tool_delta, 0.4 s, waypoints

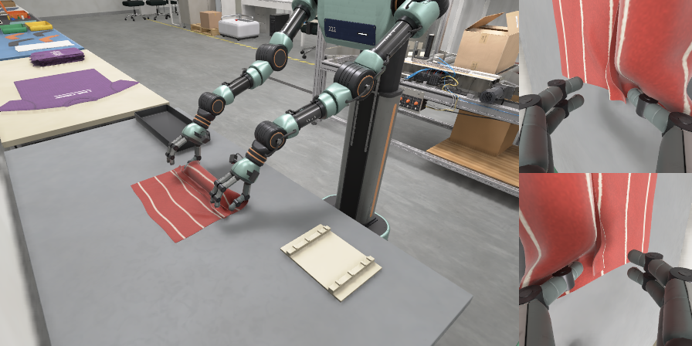R -284 581 979, -49 74 -46, -59 -67 -45, 52, tips 0 -35 145, 12 34 147, -12 34 147. L -106 581 748, -57 75 -35, 59 66 46, 51, tips 0 35 145, 12 -34 147, -12 -33 146. Base. Camera 620, -1 54 84, 100 1 0

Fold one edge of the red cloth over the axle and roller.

R496519464514499501501t500500501i500500500m500501500 L496483465486498499504t500502501i500499500m500499500
